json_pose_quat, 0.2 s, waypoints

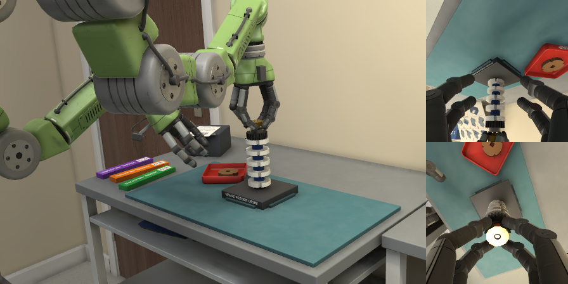R 586 3 1069, 0 -1 -100, 93 -38 0, 14, tips 19 -14 146, 18 15 147, -18 13 147, -18 -12 147. L 488 101 1009, 44 -43 -79, 69 72 0, 65, tips 18 40 146, 18 -40 147, -18 -40 147, -18 40 147. Base. Camera -279 -789 1353, 65 71 -27, 72 -69 -7
{"right": {"position": [0.586, 0.003, 1.069], "rotation": [0.003, 0.830, 0.557, -0.002], "gripper": 0.014, "thumb": [0.019, -0.014, 0.146], "index": [0.018, 0.015, 0.147], "middle": [-0.018, 0.013, 0.147], "ring": [-0.018, -0.012, 0.147]}, "left": {"position": [0.488, 0.101, 1.009], "rotation": [0.302, 0.353, 0.877, -0.123], "gripper": 0.065, "thumb": [0.018, 0.040, 0.146], "index": [0.018, -0.040, 0.147], "middle": [-0.018, -0.040, 0.147], "ring": [-0.018, 0.040, 0.147]}, "base": [0.000, 0.000, 0.000]}

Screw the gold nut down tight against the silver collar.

{"right": {"rotation": [0.003, 0.706, 0.709, -0.002], "gripper": 0.028, "thumb": [0.019, -0.021, 0.146], "index": [0.018, 0.023, 0.146], "middle": [-0.018, 0.022, 0.146], "ring": [-0.018, -0.024, 0.146]}, "left": {"thumb": [0.018, 0.041, 0.146], "middle": [-0.018, -0.039, 0.147]}}
